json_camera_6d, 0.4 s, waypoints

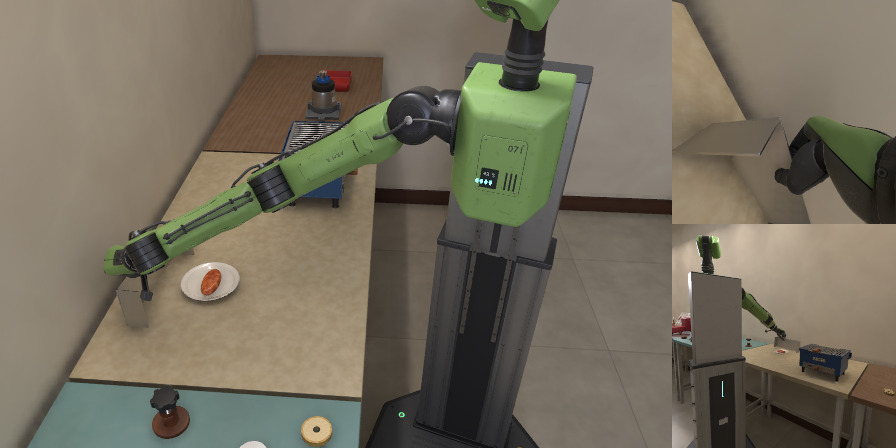R -461 112 1337, 8 25 97, -99 -7 10, 0, tips 16 41 122, 17 53 124, 7 45 64, -10 43 56. Base. Camera 945, -1 -82 -57
{"arm": {"position": [-0.461, 0.112, 1.337], "rotation": [-0.091, 0.967, -0.238, -0.993, -0.068, 0.101], "gripper": 0.000, "thumb": [0.016, 0.041, 0.122], "index": [0.017, 0.053, 0.124], "middle": [0.007, 0.045, 0.064], "ring": [-0.010, 0.043, 0.056]}, "base": [0.000, 0.000, 0.000]}

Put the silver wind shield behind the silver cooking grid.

{"arm": {"position": [-0.458, 0.083, 1.286], "rotation": [-0.053, 0.977, -0.207, -0.995, -0.033, 0.097], "gripper": 0.000, "thumb": [0.018, 0.060, 0.114], "index": [0.021, 0.035, 0.115], "middle": [0.007, 0.045, 0.063], "ring": [-0.010, 0.043, 0.056]}, "base": [0.000, 0.000, 0.000]}
